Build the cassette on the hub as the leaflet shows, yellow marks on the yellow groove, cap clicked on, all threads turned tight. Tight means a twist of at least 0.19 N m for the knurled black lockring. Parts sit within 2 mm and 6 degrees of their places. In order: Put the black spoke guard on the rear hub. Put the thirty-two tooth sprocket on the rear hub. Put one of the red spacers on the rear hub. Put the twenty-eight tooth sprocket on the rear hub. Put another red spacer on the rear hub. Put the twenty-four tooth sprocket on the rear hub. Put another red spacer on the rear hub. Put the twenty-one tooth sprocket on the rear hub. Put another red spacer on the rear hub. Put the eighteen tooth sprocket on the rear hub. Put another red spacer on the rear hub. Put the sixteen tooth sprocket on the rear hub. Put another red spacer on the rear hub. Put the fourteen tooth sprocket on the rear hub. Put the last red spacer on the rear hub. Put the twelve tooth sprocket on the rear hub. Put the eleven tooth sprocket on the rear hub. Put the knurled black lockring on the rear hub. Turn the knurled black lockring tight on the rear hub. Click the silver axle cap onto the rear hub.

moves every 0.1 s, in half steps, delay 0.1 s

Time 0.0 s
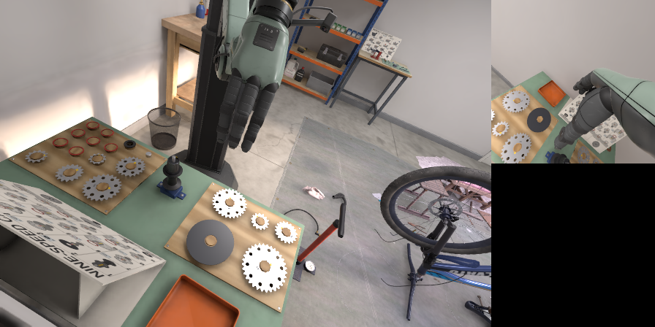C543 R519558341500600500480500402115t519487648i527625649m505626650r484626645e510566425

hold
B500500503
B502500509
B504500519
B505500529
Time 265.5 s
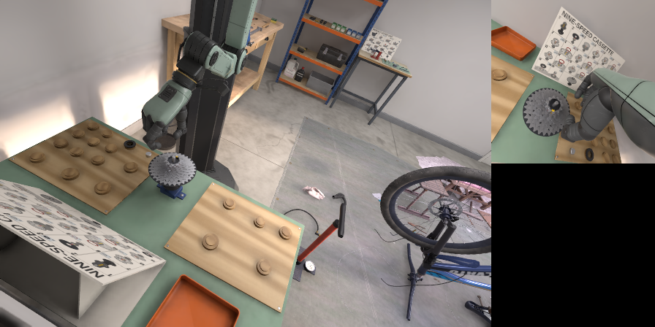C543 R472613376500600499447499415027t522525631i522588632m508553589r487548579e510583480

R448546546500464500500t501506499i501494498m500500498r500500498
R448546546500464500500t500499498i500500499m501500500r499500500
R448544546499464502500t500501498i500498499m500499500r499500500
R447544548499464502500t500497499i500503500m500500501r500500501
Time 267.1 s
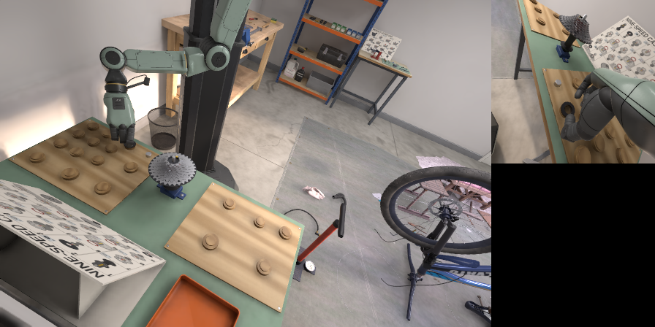C543 R433650410501600498537498407027t522524629i522588630m508552589r486549579e493581475

R502500501500500500500
R500500500
R501502498
R501514498
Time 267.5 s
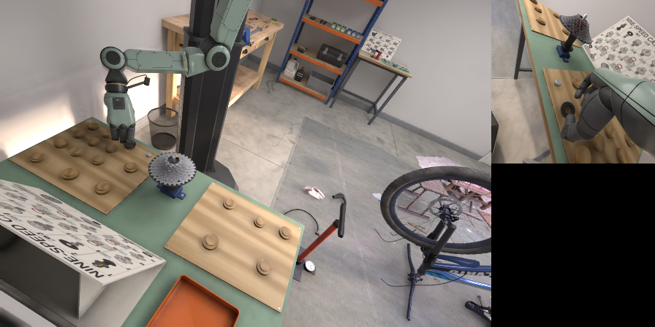C543 R434650410501600498537498407027t522524629i522588630m508552589r486549579e493581475

R501524498
R501524498
R500518500
R500510500
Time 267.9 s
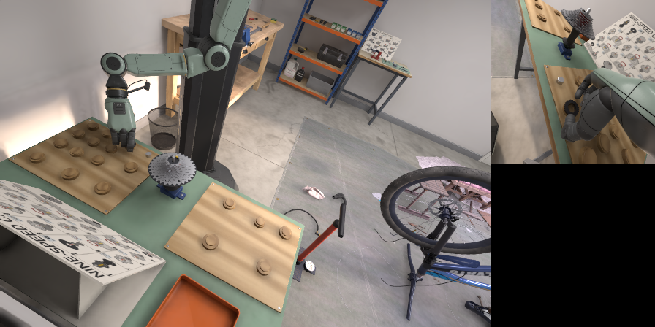C543 R434655409501600498537498407027t522524629i522588630m508552589r486549579e492580474

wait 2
Rt500502500i500498500
Rt500505500i500495500
hold
Rt500504500i500495500
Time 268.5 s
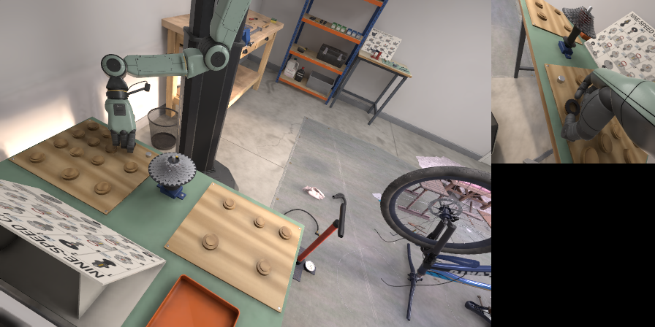C543 R434656409501600498537498407023t522527629i522585630m508552589r486549579e492580474

R500500500t500503500i500495500
Rt500497500i500495500
Rt500499499i500499499
Rt501502499i501498499m500500497r500500497
Rm500500496
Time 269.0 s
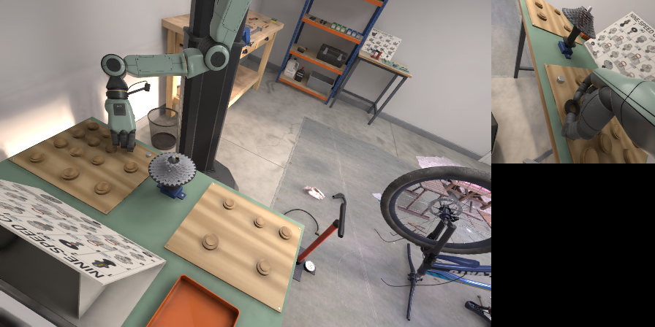C543 R434656409501600498537498407020t522527628i523581630m508553589r486549579e492580474

Rt500504499i500497499r500500496
Ri500496499m500500496r500500497
Ri500495499m500500496r500500497
Rm500500496r500500497
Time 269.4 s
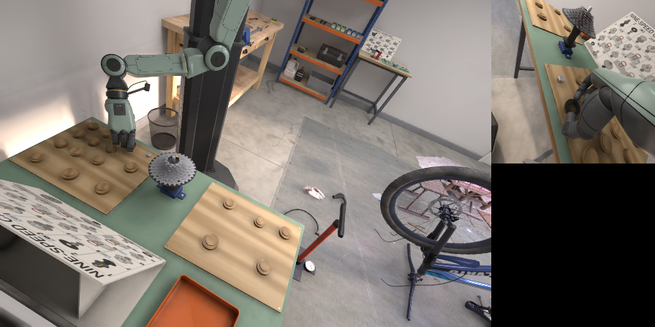C543 R434656409501600498537498407019t522529629i523582630m508553583r487549574e492580474

hold
Rm500501497r500501498
R500500500
R500492500
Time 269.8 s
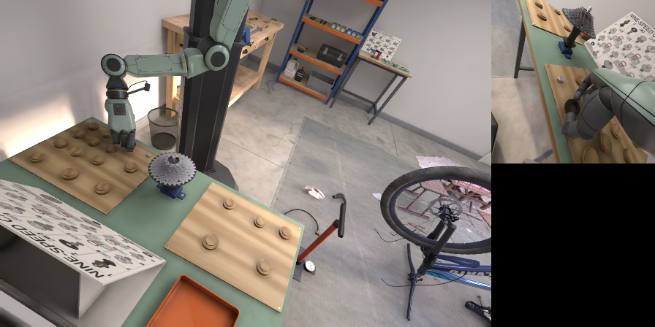C543 R434656409501600498537498407020t522529629i523582630m508553580r487549572e492580474

R500482500r500501499
R500474500
R500472500m500500499r500501498
R500482500t500501499i501496498
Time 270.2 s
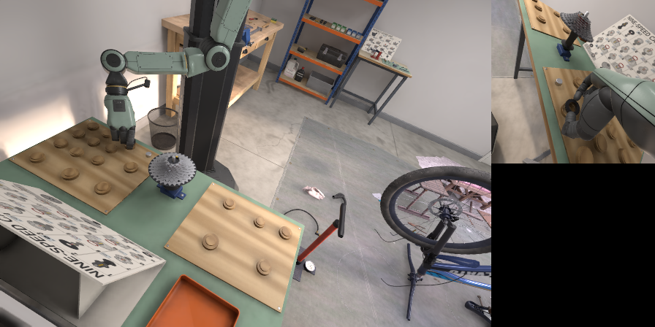C543 R434651409500600498537498407019t522529629i523582631m508554579r486550570e493581475

Ri501497499m500499501r500500501
Ri501496498m500499503r500499502
hold
R502496499500498500500
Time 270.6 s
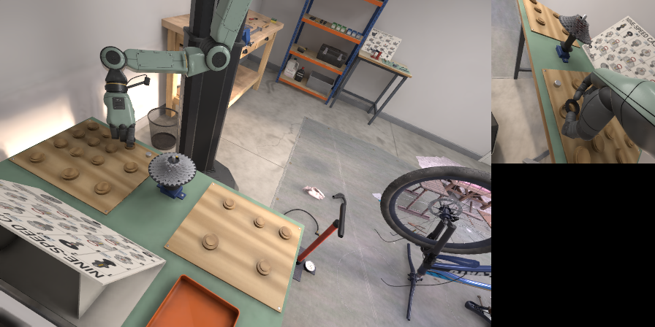C543 R434650409501600498537498407019t523529629i523582631m508553580r487550571e493581475

R508482492500494500500
R519464484500490500500
R534454468500482500500
R550450454500472500500
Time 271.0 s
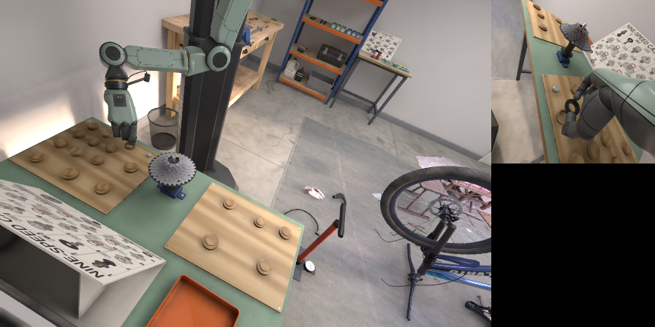C543 R438643406500600498545498411019t523529629i523582631m508553581r486550572e494581474

R558448448500468500500
R561448446501468498500t499502499
R559448444501468498500i500495498m500500499
R559446444501466498500t499503499m500501498r500501498
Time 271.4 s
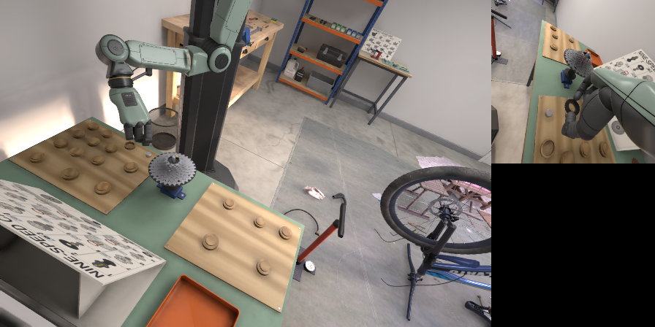C543 R450633395500600499563499422019t522529629i523582631m508553581r486550572e494580470

R561446446499466498500i501494498m500501497
R561448446499468498500m500500497r500501497
R561448444501468498500m500500497r500501498
R561448444501468498500i501495498r500501498
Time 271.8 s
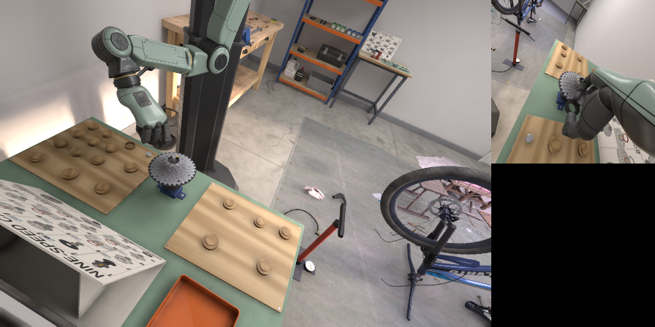C543 R465620382500600499582499443019t522529629i523581631m508553577r486551569e491578460

R562456442499466498500
R561470444499468498500
R553494452501474498500
R539516465501482498500
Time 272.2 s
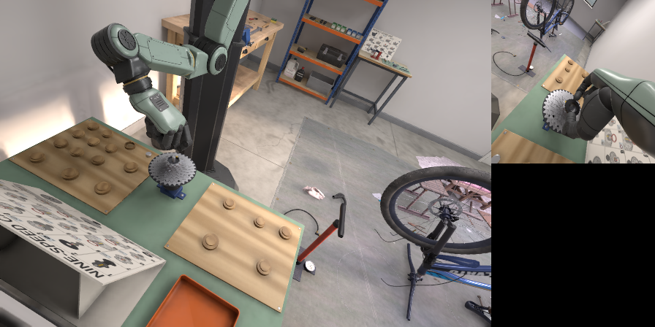C543 R477613371501600499593499462019t522529629i523582631m508553576r486552568e490575451

R519526483
R505526495
R500516500
R500504500498500499500t500501499i500497499m500500501r500499501
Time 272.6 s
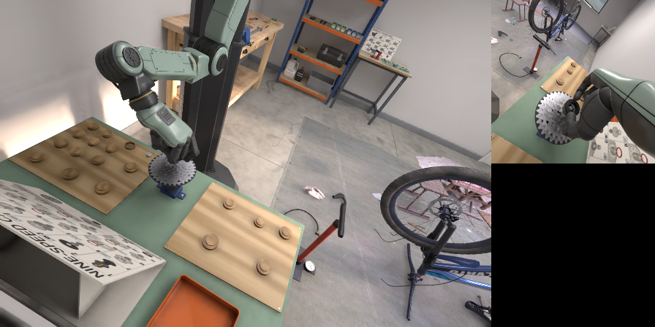C543 R480619368502600500595499468019t522529629i523582631m508553576r486552568e490574447

R500500500m500500503r500499503
Rm500500504r500499504
Rr500499503
R499506502
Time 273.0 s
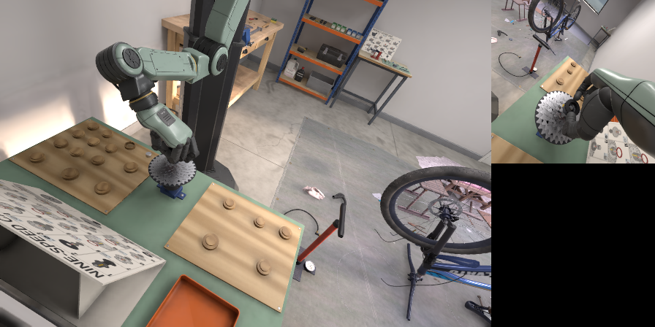C543 R480619368502600499595498468019t522529629i523582631m508553580r486551571e490574447

R498510501m500499502r500499501
R499510502
R500506500
R500504500
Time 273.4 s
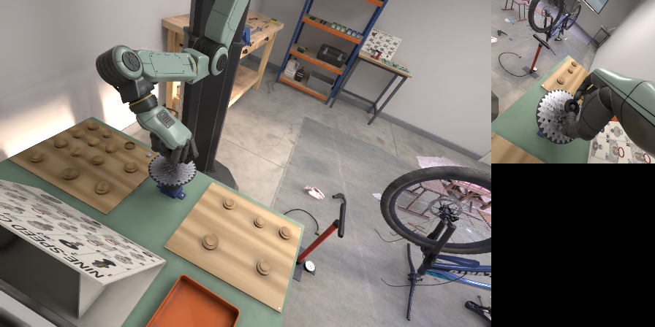C543 R480621368502600499595498468019t522529629i523582631m508552582r487549572e491574447

hold
Rt501502499i501496499
Rt501503499i501495499m500500499
R500502500502502501500t501504499i501494499m500501498r500501499
R501502502501514502500t500506498i501492497m500501497r500501498
R503502505501532504500t500507498i501491497m500500497r500501497
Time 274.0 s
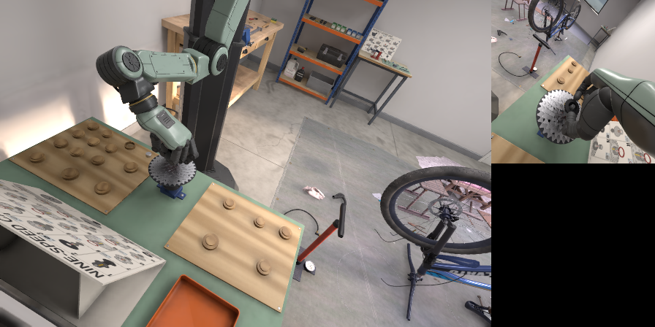C543 R480621368502600500594498467019t522529629i523582631m508553581r486550572e491574447

R500504506501558502500t501507497m500500497r500501497
R501504504500580500500m500501497
R501504504500586500500r500501498
R503502505500582500500
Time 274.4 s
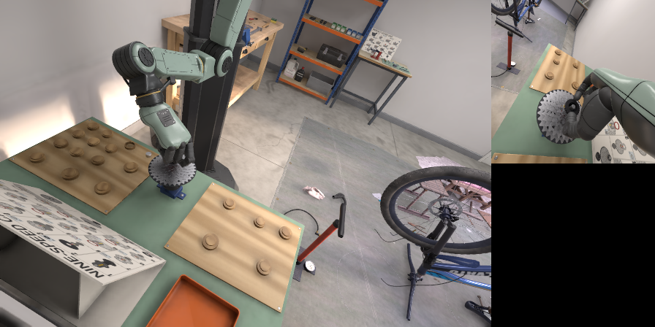C543 R480621368500600500568500426019t521530629i523582631m508554577r486551568e499580462

R503502505500576500500
R503502503499570502500
R503502503499566502500
R503502503500564500500
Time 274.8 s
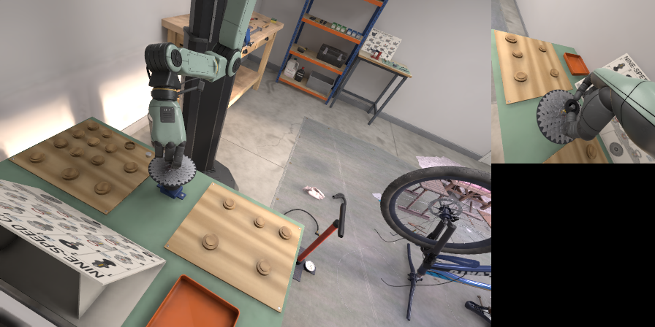C543 R480621368500600500517500402020t521529629i523581631m508554576r486552567e507582474

R504502501500562500500
R504502501499560502500
R504502501499558502500
R504502501500558500500
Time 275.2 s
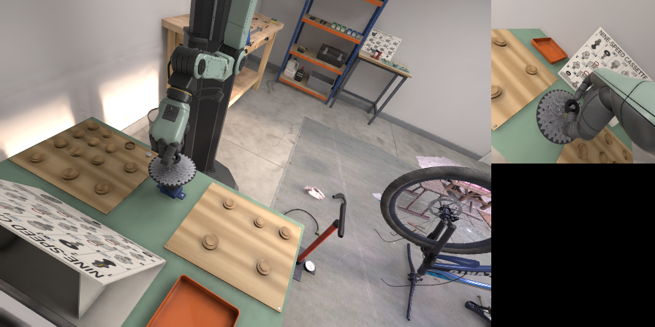C543 R480621369500600500471500404019t521530629i523582631m508554576r486552567e510582479

R504502499500558500500
R504502499500560500500
R504502499500562500500
R504502499502564501500
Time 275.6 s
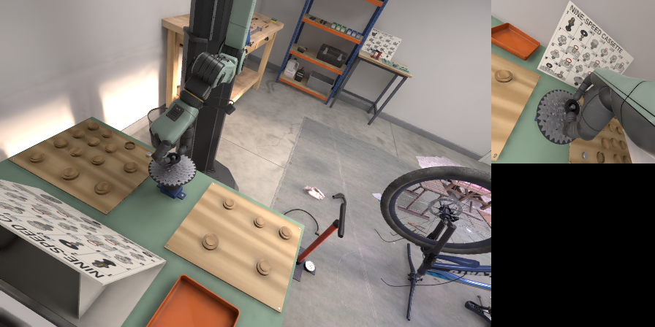C543 R480621369500600500437500423019t521530629i523582631m508554576r486552567e510582478

R505502497502568501500
R505502497502572501500
R503502497502578501500
R503502497501582498500
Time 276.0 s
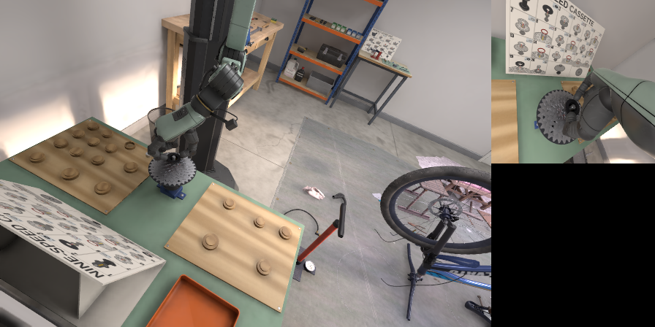C543 R480621369500600500404500471019t521530629i523582631m508554576r486552567e511581464

R503502497501586498500
R501502496502574501500
R501502496502540501500
hold
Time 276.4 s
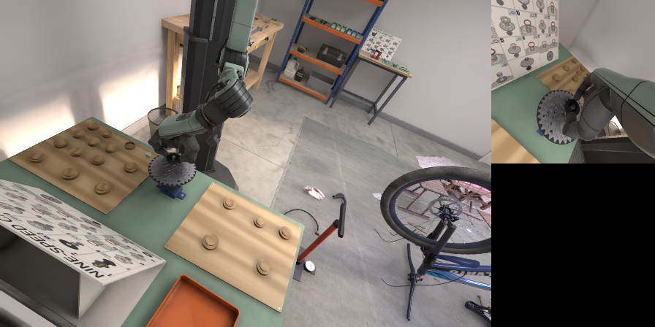C543 R480621369499600500404499527019t521530629i523582631m508554576r486552567e511577450

hold
R500500500500500500500
hold
hold
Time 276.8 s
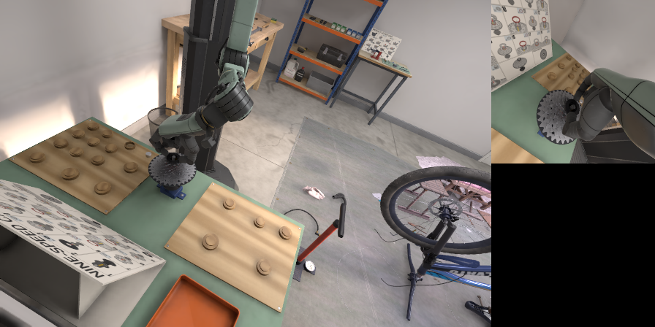C543 R480621369499600499404499529020t522530629i523582631m508554576r486552567e511577450

hold
Rt502507497i501492497
Rt501503499i501496499
Rt499500500i500500501
Rt500499500i500501500
hold
Rt500498500i500502500
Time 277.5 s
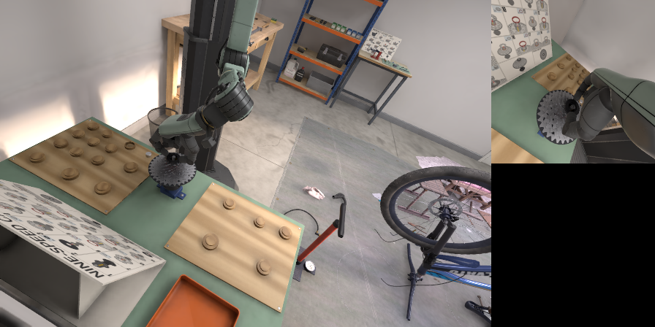C543 R480621369499600500404499529020t521529629i523582631m508554576r486552567e511577449

Rt500497500i499504500m500499504r500498504
Rm500498508r500497507
Ri500502499m500498509r500498509
Rt501500499m500500508r500499507
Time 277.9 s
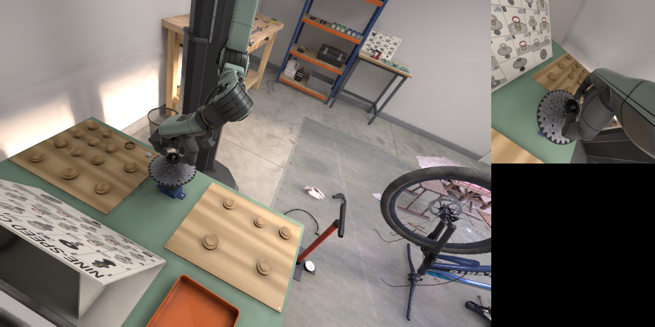C543 R480621369499600500404499529024t521526629i522586631m508552582r487549572e511577449

Rm500500505r500500505
R500500500500490500500m500500504
R501502498502476499500m500500502r500500502
R501502498501456498500
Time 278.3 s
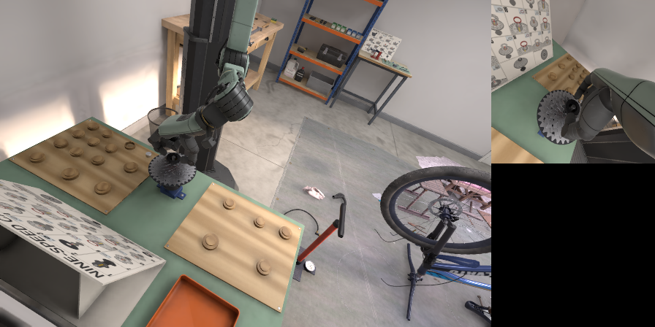C543 R480621369499600500403499526024t522526628i523586630m508552588r487549579e511577450

R501502498500430500500
R499500502500418500500
R499498502498422499500
R499500502498426499500
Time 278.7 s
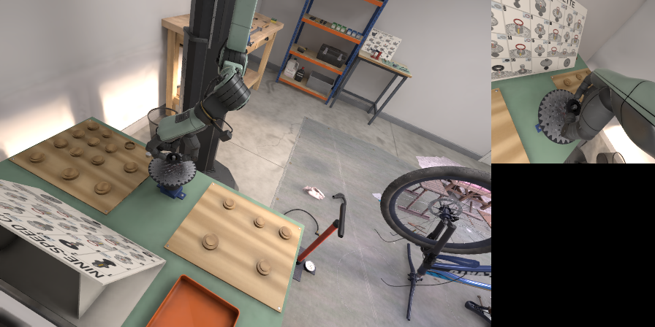C543 R480621369500600501404501472024t522526628i523586630m508552589r487549580e510581467

R500500500498430499500
R500500500498434499500
R500500500498438499500
R499500502498440499500
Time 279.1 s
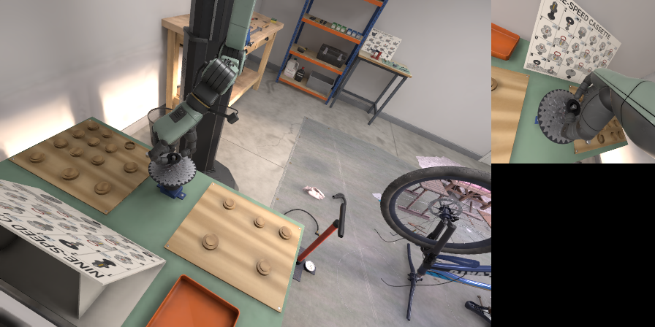C543 R480621369500600502431501427024t522526628i523586630m508552589r487549580e510582477

R500498500496442499500
R500500500498442499500
R500500500498442499500
R498500499498442499500
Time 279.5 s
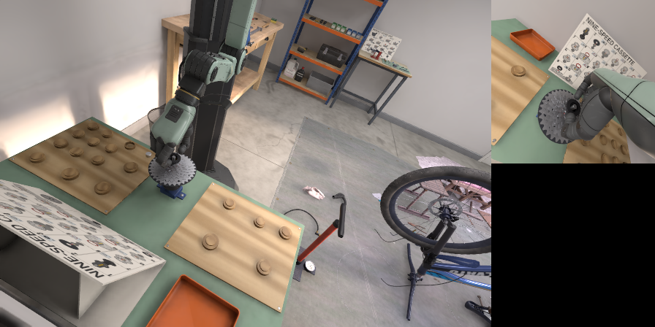C543 R480621369499600501471501404024t522526628i523586630m508552589r487549580e509582479

R498500499500442500500
R500500500501440498500
R500500500501440498500
R498500499501434498500
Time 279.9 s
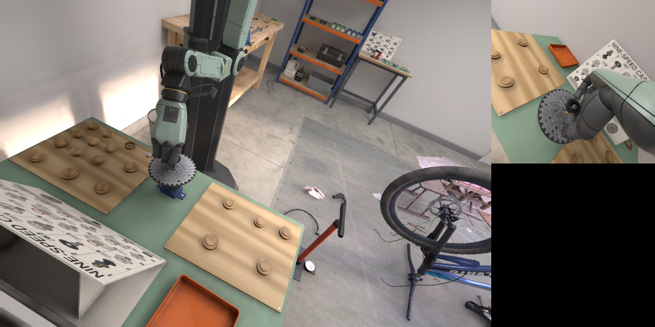C543 R480621369499600500516500401024t522526628i523586630m508552589r487549580e506582473

R498500499501428498500
R498500499502426501500
R500500500502420501500
R500500500502412499500
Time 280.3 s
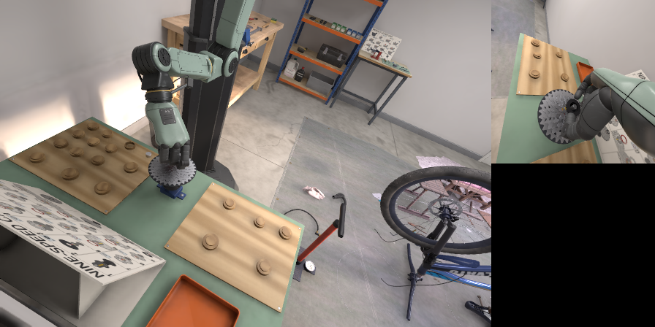C543 R480621369499600500566500425024t522526628i523586630m508552589r487549580e497579460

R500500500502410499500
R500498500502410499500
R500498500502426499500
R500498500502464501500
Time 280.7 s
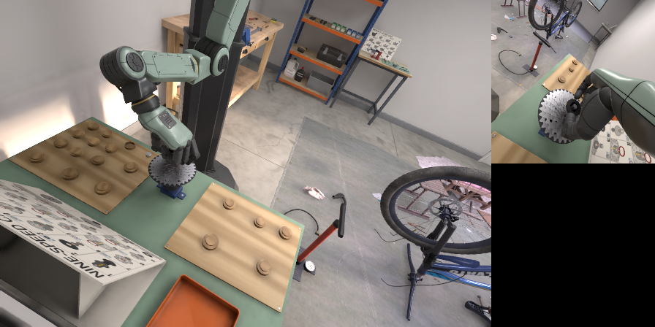C543 R480621369500600499597500475024t522526628i523586630m508552589r487549580e491573446

R502498501502492501500
hold
R499500502502500501500
R500500500
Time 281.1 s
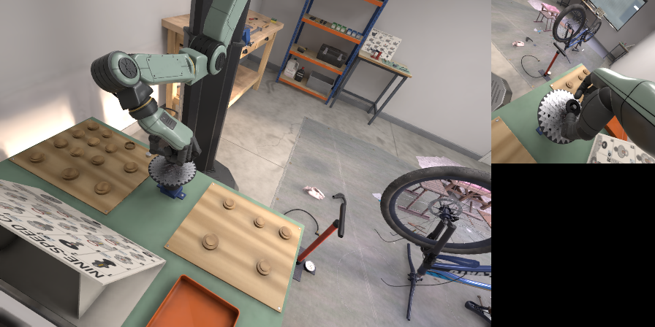C543 R480621369500600500600500492024t522526628i523586630m508552589r487549580e489571442

Rt500503500i500497500
Rt500505500i500495500
hold
Rt500503500i501495500
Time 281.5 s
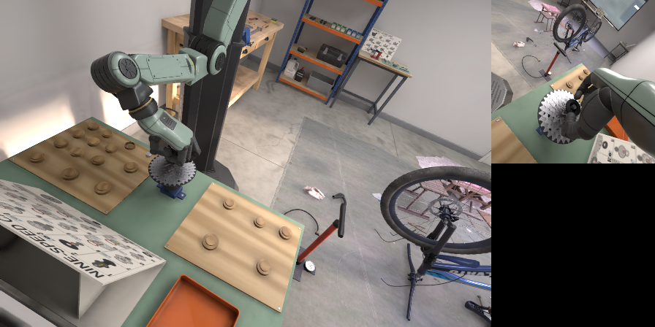C543 R480621369500600500600500492020t522529628i523583630m508552589r487549580e489571442

Rt500499500i500499500
Rt500501499i500496498m500500498r500500498
Rt501504498i501494497m500500496r500500496
Rt501503499i501495498
R500500500500506500500t500502499i500496498m500500496r500500496
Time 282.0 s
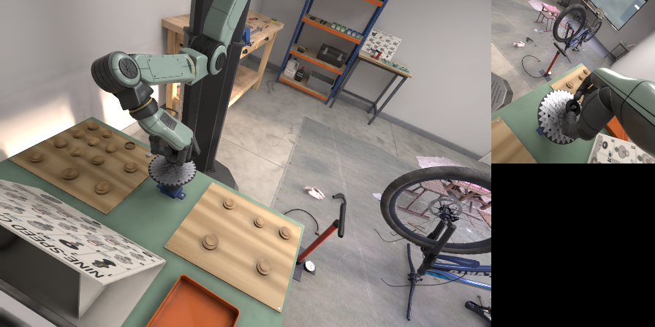C543 R480621369500600500600500492018t523530628i523582630m508552586r487549576e489571442

R500500500500520500500t500503499i501495498m500500496r500500497
R499500502500542500500m500500496r500500497
R499502502500570500500m500500496r500501497
R500502500500588500500t500504498i501493497m500500496r500501497
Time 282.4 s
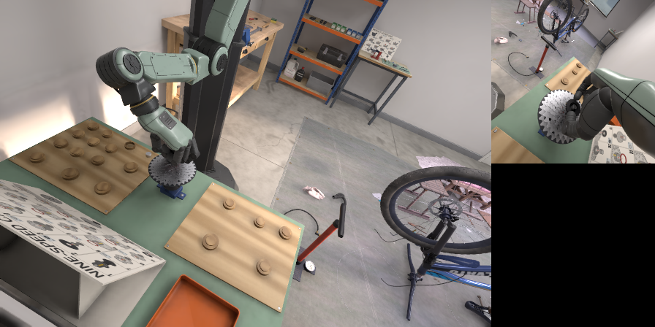C543 R480621369500600501592501460018t523530629i523582630m508552581r487549572e492575450

R499500502498590499500t500505498r500501497
R499500502498586501500m500500497r500501497
R500500500498580501500t500506498i501491497m500501497r500501497
R500500500498574499500r500501498
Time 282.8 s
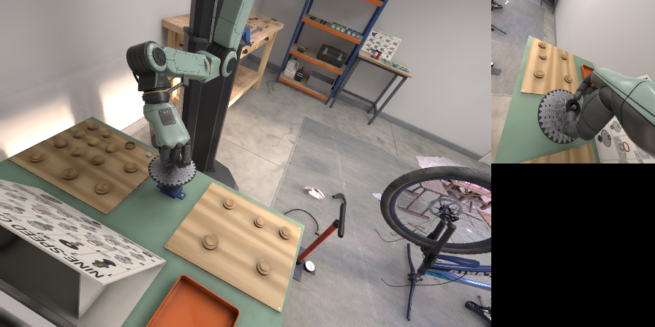C543 R480621369500600501548501412018t523530629i523582630m508553577r486551569e501581466

R500500500498570499500
R500500500499566502500
R500500500499562502500
R500500500499558502500
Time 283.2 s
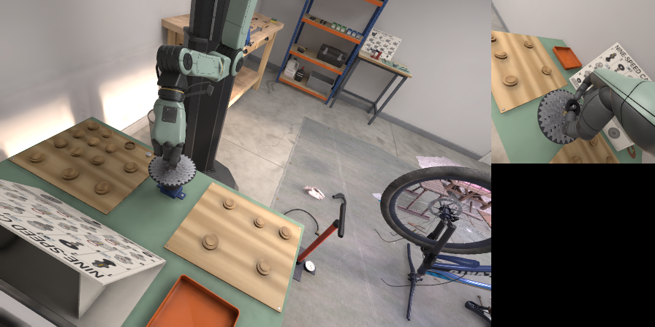C543 R480621369500600501499501400019t523530629i523582631m508553576r486551568e508582476

R501500502499556502500
R501500502498556501500
R502500501498558499500
R500500500500558500500
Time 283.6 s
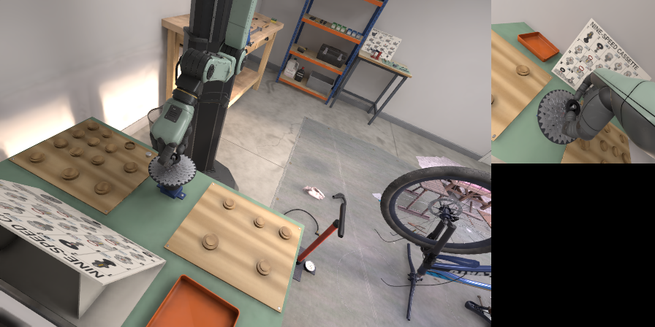C543 R480621369500600500456500410019t523530629i523582631m508553576r486551568e510582479

R500500500502558501500
R502500501500562500500
R502502501500562500500
R502502501502564501500
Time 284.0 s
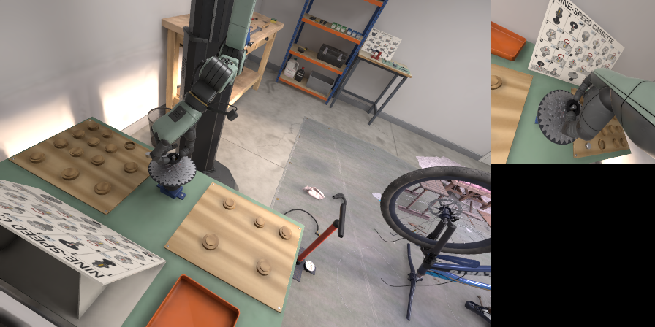C543 R480621369500600500424500435019t523530629i523582631m508553576r486551568e510582476

R502502501502570501500
R502502501502574501500
R502502501502580501500
R502502501501586498500
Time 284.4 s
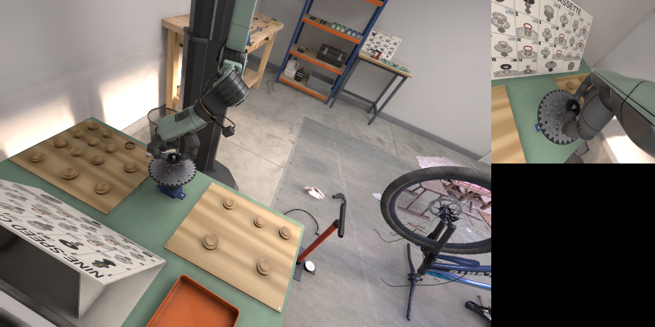C543 R480621369500600500401500484019t523530629i523582631m508553576r486551568e511581464

R500500500501578498500
R502500501502544501500
hold
R502500501502500499500
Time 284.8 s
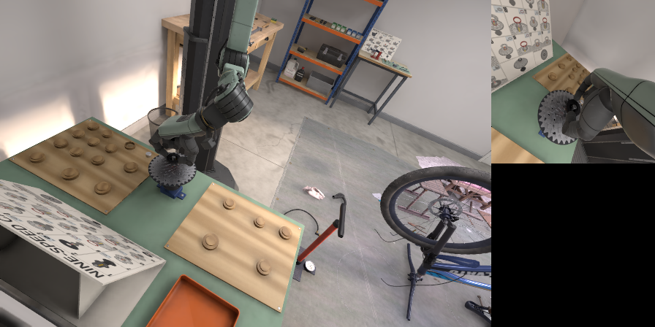C543 R480621369499600500404499529019t522530629i523582631m508553576r486551568e511577449

hold
Rt500504499i501494498
Rt500501500i500499500
Rt500499500i500501500
hold
Rt500498500i500501500
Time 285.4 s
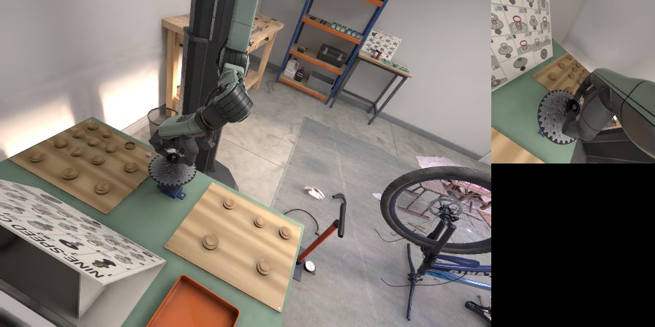C543 R480621369500600500404499529019t523530629i523582631m508553576r486551568e511576449

Rt500498500i500502500
Rt500497500i500503500
Rm500499503r500499503
Rm500500507r500499506
Ri500501499m500501508r500497508
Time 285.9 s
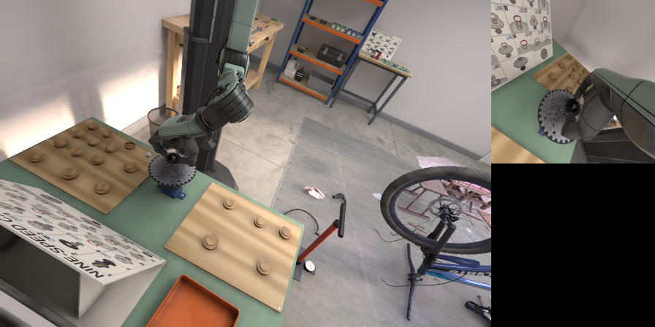C543 R481621369500600500404500529023t523527629i523585631m508553576r486551568e511576449

R500500500500496500500m500500507r500498508
R500500500500484500500m500499506r500499506
R500502500500464500500m500499505
R499502502500440500500
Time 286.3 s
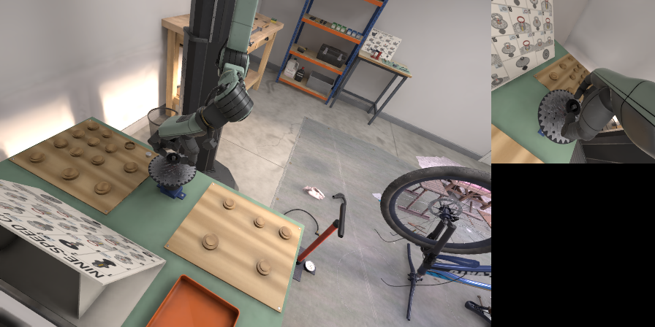C543 R480621369500600501402500519024t523527629i523586630m508552587r487548578e511578453

R499500502500422500500r500500501
R499498502498418499500m500500501
R500498500498424499500
R500500500498428499500
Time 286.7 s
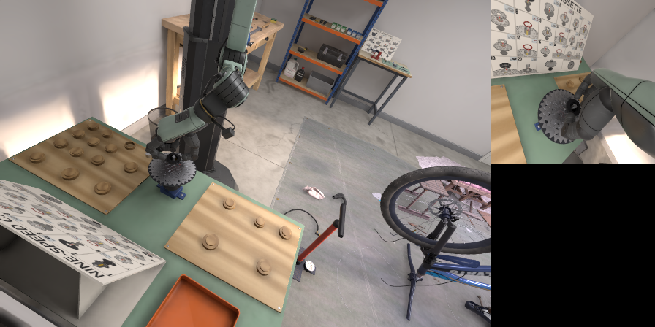C543 R480621369500600501407500463024t523527629i523586630m508552589r487548580e510582469

R500500500498434499500
R500500500498438499500
R500500500498440499500
R498498501498440499500
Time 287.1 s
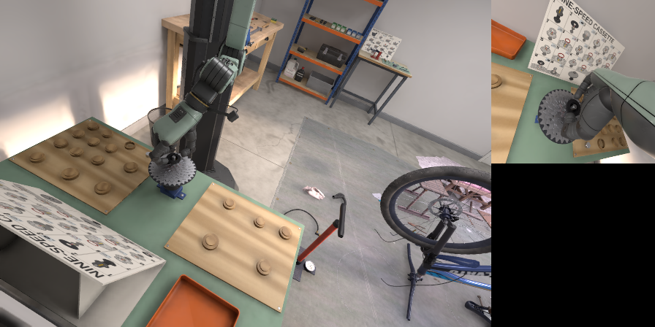C543 R481621369499600501436501423024t523527629i523586630m508552590r487548580e510582478

R498500501498442499500
R500500500499444498500
R500500500499442498500
R498500499500440500500
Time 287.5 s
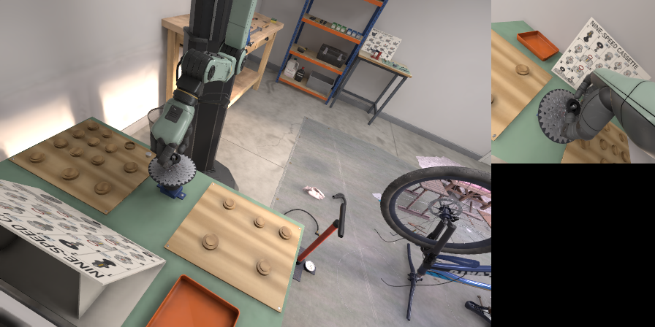C543 R481621369500600501477501403024t523527629i523586630m508552590r487548580e509582478

R498500499500440500500
R500500500501440498500
R500500500501438498500
R500500500501432498500
